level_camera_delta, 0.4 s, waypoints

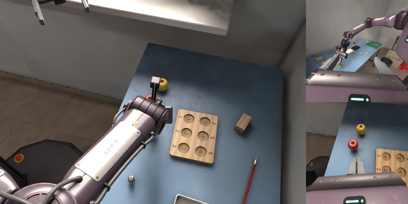R -5 711 447, 2 82 57, 100 0 -3, 2. L -239 447 593, 38 20 -90, -92 2 -38, 110. Camera 786, -1 82 57, 100 1 0

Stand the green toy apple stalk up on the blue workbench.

R499493486532500499498 L500500500500500500500
